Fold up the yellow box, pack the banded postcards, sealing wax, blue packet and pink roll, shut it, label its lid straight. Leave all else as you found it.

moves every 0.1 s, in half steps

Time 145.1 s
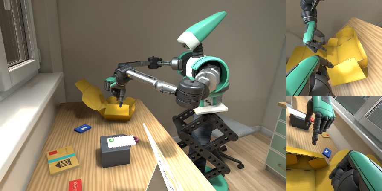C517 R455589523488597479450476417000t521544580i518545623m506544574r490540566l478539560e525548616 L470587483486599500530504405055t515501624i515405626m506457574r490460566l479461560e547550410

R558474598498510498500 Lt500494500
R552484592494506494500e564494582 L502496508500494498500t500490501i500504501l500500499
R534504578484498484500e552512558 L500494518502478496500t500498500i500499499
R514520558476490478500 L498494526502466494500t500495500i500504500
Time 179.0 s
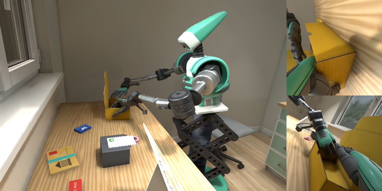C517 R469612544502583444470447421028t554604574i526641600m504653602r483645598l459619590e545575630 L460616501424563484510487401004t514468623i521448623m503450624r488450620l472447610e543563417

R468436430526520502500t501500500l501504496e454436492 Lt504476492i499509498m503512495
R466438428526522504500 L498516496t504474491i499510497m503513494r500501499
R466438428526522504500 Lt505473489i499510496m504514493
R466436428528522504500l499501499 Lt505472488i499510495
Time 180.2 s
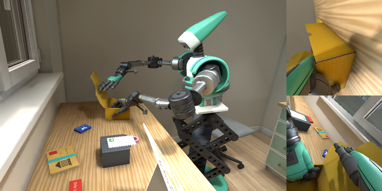C517 R456587518487597479449475418028t556604575i526641600m504653601r483645597l460622585e524547616 L460616501423562484510488401003t514468623i521449624m504451625r488451620l472450610e543564417

Ri500501498r499500500
Rt500498502i498495506m500496505r499499501
Rt501488508i492470522m499471520r500487511l501496505
Rt496475513i491436527m500419517r503435522l504469518
Rt485463510i494423517m502400477r506402492l512430507 Lt506470487m502516490
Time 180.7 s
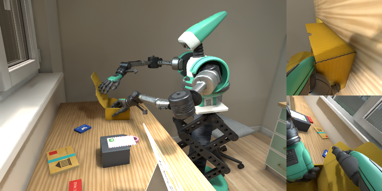C517 R456587518486597479449475418005t554592584i519610622m504615624r484622614l462613594e524547616 L460616501423562484510488401003t514468623i521449624m504451625r488451620l472450610e543564417

Rt472456500i498442503m502429455r506419458l514425476
Rt473464493i500471497m502474462r504463450l509454459
Rt482478494i500491498l507487467
Rt493493498r500499491l504499487
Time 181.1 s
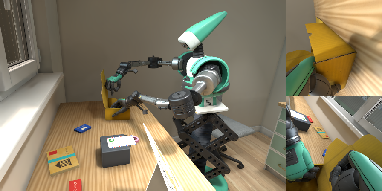C517 R456588518487597479448475418000t524547582i516553626m506544580r490540569l476539564e524547616 L460616501423562484510488401003t514468623i521449624m504451625r488451620l472450610e543564417

Rt498498499i501496499m500500495l502500495
Rt498499499
Ri500499500
R496502496i500499500 Lt506472489i499509496m502515491
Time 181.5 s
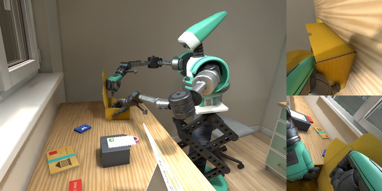C517 R456588518487597479448476418000t521545581i517549625m506544575r490540566l478539559e524547616 L460616501423562484510488401003t514468623i521449624m504451625r488451620l472450610e543564417

R490512470500494498500 Lt505477491i499506497m502514491r500499501
R484524436500488498500e474510440 Lt505481493i499504498m502513492
R480534416500484500500l500500501e468516420 Lt505483495i500503499
R480538416500484500500 Lt505485496i500502500m502512493
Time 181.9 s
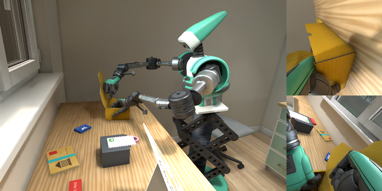C517 R454591507489597478454476415000t521544580i517547624m506544575r490540566l478539559e520549606 L460616501423562484510487401004t514469623i520448624m503451625r488450621l472450610e543564417

R486546444500488500500 Lt504486496i500501500
R492548476 Lt504487496m502511494
R496542498 Lm500510494
R498530502l499500500 Lt503488497
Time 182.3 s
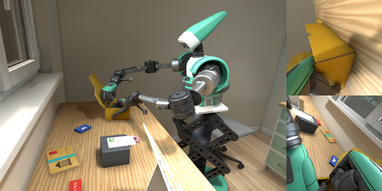C517 R452599500490597478459476412000t521544580i517547624m506544575r490540566l478539560e518555598 L460616501424563484510487401004t515469624i520448624m503451625r488450621l472450610e543564417

R498520502 Lm502510494
R498518504 Li501500500m499510495
R498518506
R496518506
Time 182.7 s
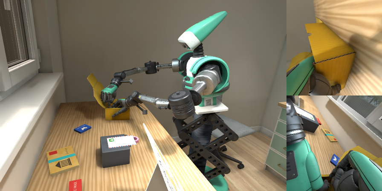C517 R453602500489597478459475412000t521544580i517547624m506544575r490540566l477539560e519556598 L460616501424563484510488401005t515469624i521448625m506451625r488450621l472450610e543564417

R496522506
R496526506
R496528508
R494530508i499501500 Lt504489497
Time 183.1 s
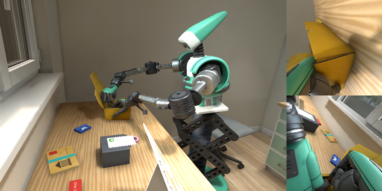C517 R453602501489597476459474413000t521544580i517548625m506544575r490540566l477539560e519557599 L460616501424563484510487401005t514469624i521447625m504450625r488450621l472450610e542564417

R494532508
Ri499502501l501500500
hold
hold
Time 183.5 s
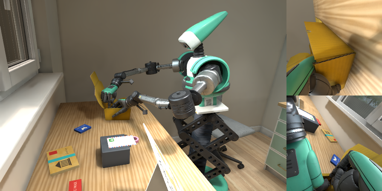C517 R453602501489596476459474413000t521544580i517548625m506544575r490540566l478539560e519557599 L460617501424563484510487401005t514469624i521447625m504450625r488450621l472450610e542564417

R494530506i500501500
hold
R494534508
R494534508l499500500
Ri499501500
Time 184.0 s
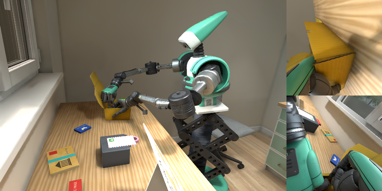C517 R453602501489596476459473413000t521544580i517548625m506544575r490540566l478539560e519557599 L460617501424563484510487401005t515469624i521447625m504450626r488450621l472450610e542564417

Lt505489497i499502499
hold
hold
L496506496t502493499i500501500m500507497
Rl500500501 L496502496t500499500i501500500m500501500
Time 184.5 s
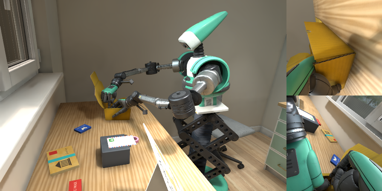C517 R453602501489596476459473413000t521544580i517548625m506544575r490540566l478539559e519558599 L460617501424563484510487401005t516469624i521447625m504450626r488450621l472450610e542564417

L496502496t499501500i500499500m500499500r500499500l500499500
L496502496t499502500i500498500m500499500r500498500l500498500
Lt500502500i500498500m500499499r500497500l500497500
R494534508 Lt500503500i500497500m501498499r500497500l500497500
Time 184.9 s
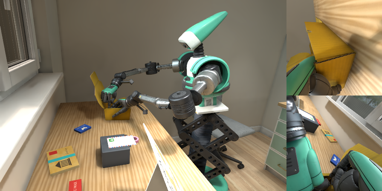C517 R453602501489596476459473413000t521544580i517548625m506544575r490540566l478538560e519557599 L460616501424563484511487401010t515471624i521445625m504447626r488448621l472449609e543564417

Lt500505500i500492500m500491500r500491500l500493500
Lt500503500i500492500m501491498r500489501l500487500
Ri499502500l500501500 Lt500499500m500489499r500491501l500488500
Lt500497500m500495499r500495501l500492500
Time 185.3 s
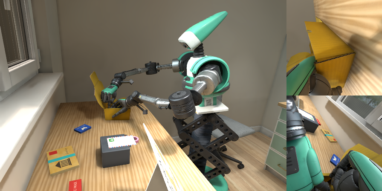C517 R452602501489596476459473413000t521544580i517548625m506544575r490540566l478539560e519557599 L460616501424563484511487401022t515474624i521437625m505437625r488437621l472437610e543564417

Ri499503500 Lt500497500l501496500
hold
R496528506i499503500
R498504502i499504500e496486498
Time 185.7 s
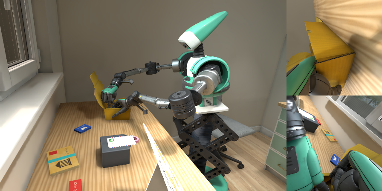C517 R453602501489596476459474413000t521544580i517549625m506544575r490540566l478539560e519557599 L460616501424563484511487401021t515471624i521436625m504435625r488435622l473433610e543564417

R500474502
R506454516i499503500l499499500
R514444536i500501500
R522456558i500499500
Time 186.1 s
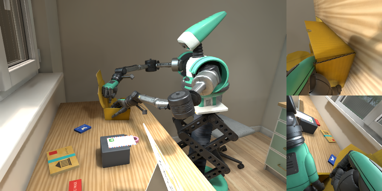C517 R454595505490597478459476412000t521544580i517548625m506544575r490540566l477539560e519552604 L460616501424563484510488401021t515471624i521436625m504435625r488435622l473433610e542564417

R522466562
R512482542l501500500 L500496500
R504494516 L500490500
L498484500
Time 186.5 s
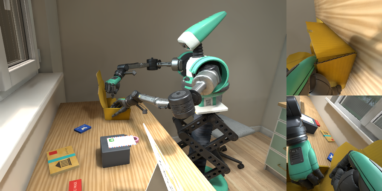C517 R457591514490597478459476412000t521544580i517548624m506544575r490540566l478539560e522551612 L460615501424563484510488401022t515472624i521435625m504435625r488435622l473433610e543563416

L498482498i500501500
L500488500
Lt500499500
hold
L500500500t500498500i500502500m500500501
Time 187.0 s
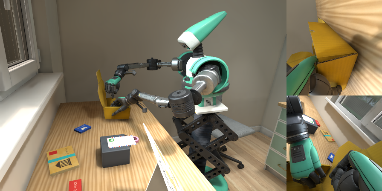C517 R457591513490597478459476412000t521544580i517548624m506544575r490540566l478539560e522551612 L460613501424563484510488401023t515472625i521434626m504435625r488435622l473433610e543562416

hold
hold
R504500500 L502500500t500498500
L504498500t500497500i500502500
R504500500
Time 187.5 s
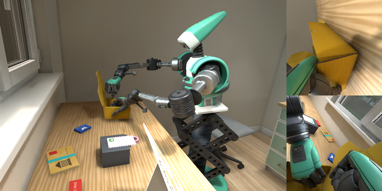C517 R457591513490597478459476412000t521544580i517548624m506544575r490540566l478539560e522551612 L460613501424563484510488401022t515472625i521434626m504435626r488435622l473433610e543562416

Li500503499
Lt500498499
hold
R500500500
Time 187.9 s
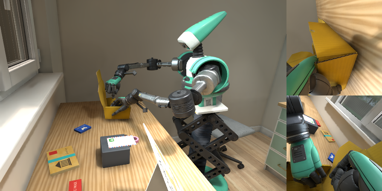C517 R457591513490597478459476412000t521544580i517548624m506544575r490540566l478539560e523551612 L460613501424563484510488401021t515471625i521435626m504435626r488435622l473433610e543562416

Li500501500m500506500r500505500l500505500
Lt500499500
Lm500506500r500505500l500506500
Lm500506500r500505500l500506500
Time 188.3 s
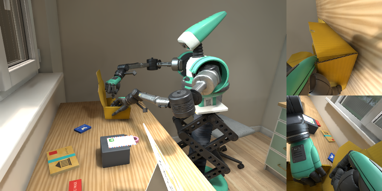C517 R457591513490597478459476412000t521544580i517548624m506544575r490540566l478539560e523551612 L460613501424563484510488401019t515472625i521435626m504440626r488441622l473439610e543562416

Lt500493498i500504499m500502499l500504500
Lt501479493i499510497m500504497
Lt503468487i499516494m500507495
Lt504469486i499516494m500509495
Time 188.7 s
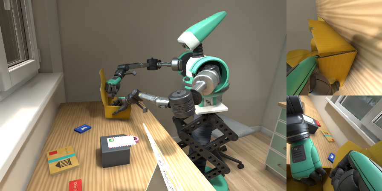C517 R457591513490597478459476412000t521544580i517548624m506544575r490540566l478539560e523551612 L460613501424563484510488401004t515461622i521442624m504443624r488443622l473442610e543562416

Lt504476489i499514495m500511496r500507497
Ll500501500
Lt504475488i500515494l500502500
Lt504474488i500516494m501511496l500503500
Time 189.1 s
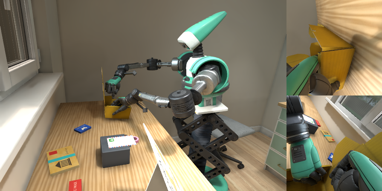C517 R457591513490597478459476412000t521544580i517548624m506544575r490540566l478539560e523551612 L460613501424563484510487401003t516461622i521442624m503445625r487447621l473443610e543562416

L500502500i500517493r501503499
L500506500
L500510500
L500512500t502473487
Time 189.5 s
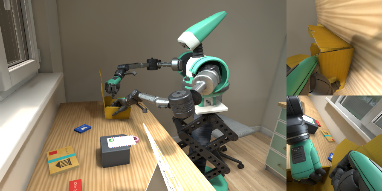C517 R457591513490597478459476412000t521544580i517548624m506544575r490540566l478539560e523551612 L460614501424563484510488401003t517462622i522443625m503445625r488447621l473445610e543563416

L502514500
L502516498
L502518498
hold
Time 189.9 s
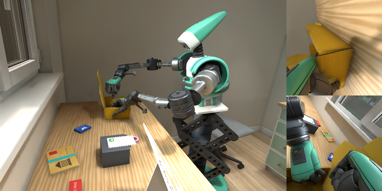C517 R457591513490597478459476412000t521544580i517548624m506544575r490540566l478539560e523551612 L460615501425564484510488401003t516462623i522443625m503445625r488447621l473445610e542563417

hold
hold
R488506470500494500500 Lt501473487m502510494
R476514442500490500500e476506436
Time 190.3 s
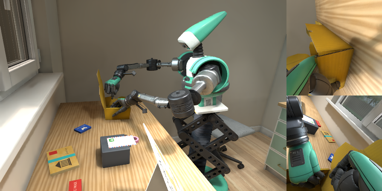C517 R456592510491597478461476411000t521544580i517548624m506544575r490540566l478539560e522552610 L460616501426565484510488401003t516462623i522443624m504445625r488447621l473445610e542563417

R472522430500488500500
R474526440500490502500
R484534464
R494536488
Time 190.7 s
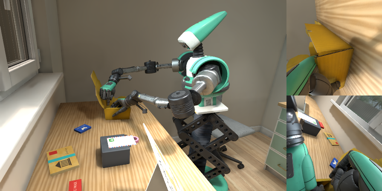C517 R452598500492597477466476409000t521544580i517548625m506544575r490540566l478538560e518555596 L460616501425565485510488401003t516462623i522443625m505445625r488447621l473445610e542563417

R498530502
R500522502500500500500
R498516500
R498514500l499501500
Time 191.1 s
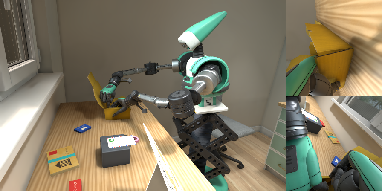C517 R452602500491597477466475409000t521544580i517548624m506544575r490540566l478538560e518557596 L460616501425565484510488401003t516462623i522443625m505445625r488447621l473445610e542563417

R498514502
R498514504
R498516504 Lt500473488r500503499
hold
hold
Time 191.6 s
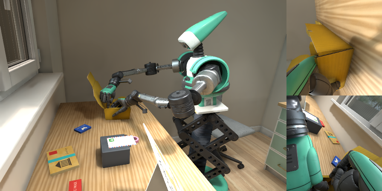C517 R452602500491597476466475409000t521544580i517548625m506544575r490540566l477539559e518558596 L460616501425565484510488401003t516462623i522443625m505445625r488447621l473445610e542563417

R498520504
R498522504l501500500
R498526506l501499500 Lr501504498
R498528506
R498532506
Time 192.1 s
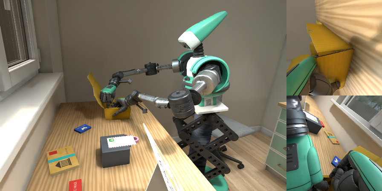C517 R452602500490597476466474409000t521544580i517548625m506544575r490540566l478539560e519559596 L460616501425565484511488401003t516462623i522443625m505445625r488447621l473445610e542563417

R498534504
hold
Rl499500500
hold
hold
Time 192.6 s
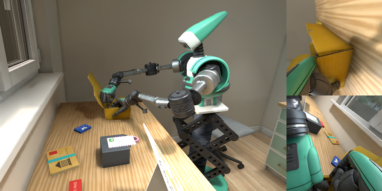C517 R452602501490596475466473410000t521544580i517548625m506544575r490540566l478538559e519559596 L460616501425565484511488401003t516462623i522443625m505445625r488447621l473445610e542563417

Rl500501501 Lt499478490i498514494
Lt499482493i498512495m499509495r500503499
Lt498484494i498511496
R496534506 Lt498486495i499510496m500508496
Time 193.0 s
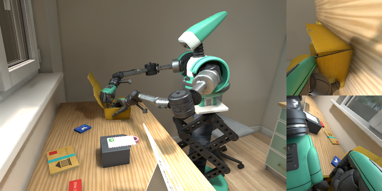C517 R452602501490596475466473410000t521544580i517548625m506544575r490540566l478539560e519559596 L460616501425565484511488401004t516463623i521443625m504445625r488447621l473445610e542563417

Lt498487495i499509497
Ri500499500 Lm501507496
Ri500498499 Lt498488496i499508497
hold
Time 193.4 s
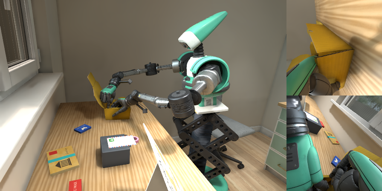C517 R452602501490596475466473410000t521544580i517548625m506544575r490540566l478539560e519559596 L460616501426565484511488401004t515463623i521443625m504445625r488447621l473445610e542563417

Ri500499500 Lt498489496
Ri500501500 Li500507497
R498532504l499500500 Lt498490497m500506497
R498524502 L500506494t498491497i500506498
R498514500 Lt498492497
R498504498 Lt498493497i499505498r500502499
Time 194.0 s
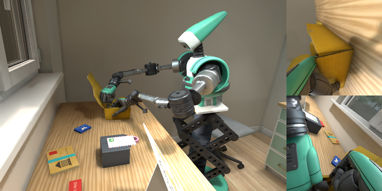C517 R452602501491597476466474409000t521544580i517547624m506544575r490540566l477539560e519559596 L460616501426565484511488401005t515463624i521442625m504445625r488447621l473445610e542563417

R500496498 L500504494t498493498
R500492498 Lm501505497
Lt499493498
R500496500 Li500505499l500501500
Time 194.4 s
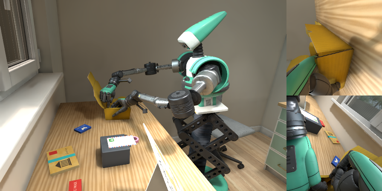C517 R452601500491597477466476409000t521544580i518546624m506544575r490540566l477539560e518558596 L460616501426565484510488401005t515464624i520443624m504445625r488447621l473445610e542563417

Ri500502501l500499500
R498504500e498494498 Lt498492498m500505498
R498510500
R500514502
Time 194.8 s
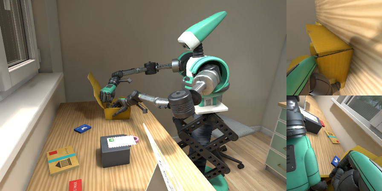C517 R451602500491597477466476409000t521544580i518548625m506544575r490540566l477538560e518557596 L460616501425565484510488401005t516464624i520443625m505445625r488448621l472446610e542563417

R500516502
R500518504l500501500
R500522504i499500500
L498506496
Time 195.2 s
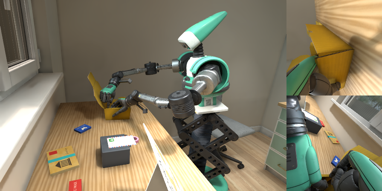C517 R452602501491597476466475409000t521544580i517548625m506544575r490540566l478539560e518558596 L460616501425564484510488401005t515464624i520443625m505445625r488448621l472446610e542563417

R498522502
Ri500499500l501500500
hold
R498520502
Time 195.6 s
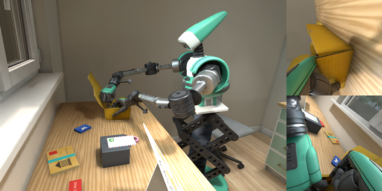C517 R452602501491597476466474409000t521544580i517548625m506544575r490540566l479539559e518558596 L460616501425564484511488401005t515464624i520443625m505445625r488447621l472446610e542563417

R498510500i500499500
R498498498l499500500
R498494500
R498492502
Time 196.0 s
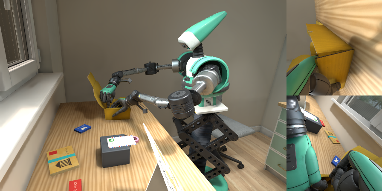C517 R451602501491597477466476409000t521544580i517547624m506544575r490540566l478539559e518557596 L460616501425564484510488401005t515464624i520443625m505445625r488448621l472446610e542563417

R500500502
R500508502l499501501
R500516502
R498516502
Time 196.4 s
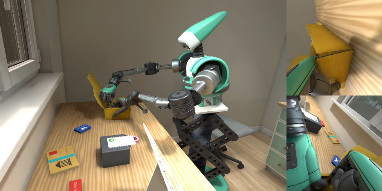C517 R452602501491597477466475409000t521544580i517547624m506544575r490540566l478539560e518558597 L460616501425564484510488401005t515464624i520443625m505445625r488448621l472446610e542563417

R498516502i500502501
hold
Rl500499500 Lt497492497m500504498
hold
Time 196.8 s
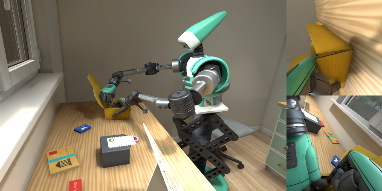C517 R451602501491597476466475409000t521544580i518547624m506544575r490540566l477539560e519558597 L460616501425564484510488401005t515464624i520443625m505445625r488448621l472446610e542563417

Lt497489496i500506498m500505498
R500512500i499502501 Lt499478491i500511495m500508496r501503499
R500508498 Lt501470486i500516493m500510495r501504498
R498506498l501500500 Li499516493
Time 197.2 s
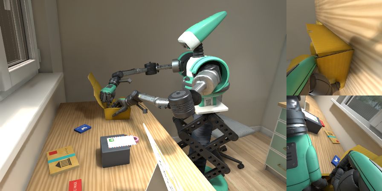C517 R452602501491597477466475409000t521544580i517547624m506544575r490540566l477539560e518558597 L460616501425564484510488401004t515463624i521444625m504446625r488448621l472446610e542563417

R498506498 Lt501469486i498516493m501511495l500501500
R498510500i499503501 Lr500503499
R498516502 Li500517493
R498520504i499504501 Lt501470485
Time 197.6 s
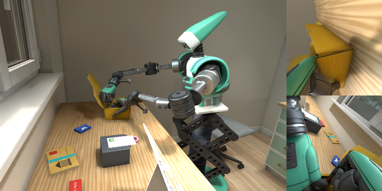C517 R451602501491597477466475409000t521544580i517547624m506544575r490540566l479539560e518558596 L460616501425564484510488401003t515463624i520444625m504446625r488448621l472447610e542563417

R498526504l499500500
R498528504
R498532504i499505502l499501500
R498534504
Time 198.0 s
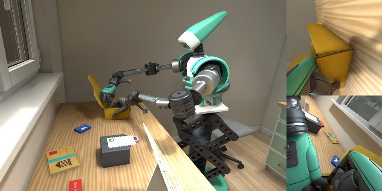C517 R452602502491597476466474410000t521544580i517547624m506544575r490540566l478538560e519559597 L460616501425564484511488401003t515463624i522444625m504446625r488447621l472447610e542563417

R496536504
Lr501505498
Ri499502501l500500501
Ri499504501
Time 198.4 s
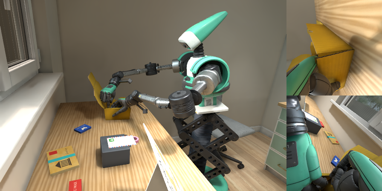C517 R452602502490596475466473410000t521544580i517548624m506544575r490540566l478539559e519559597 L460616501425564484511488401003t515463624i522444625m504445625r488448621l472447610e542563417

Ri499504501
R496536504
Ri499505502 Lt500477490i498513494m500509495r500503498
R496534504 L498502498t500492497i499504498m500503498r500501499
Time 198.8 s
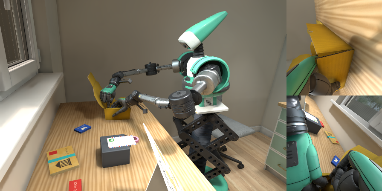C517 R452602502490596475466473410000t521544580i517547624m506544575r490540566l478539560e519559597 L460616501425564484511488401003t515463624i522444625m504446625r488448621l472447610e542563417

R496532502l500499500 L498498498t500501500i500499500m500499500r500499500l500499500
Lt500501500i501499500r500499500l500498500
Lt500501500i501499500m500498500r500498500l500497500
Lt500502500i500498500m500498500r500498500l500497500
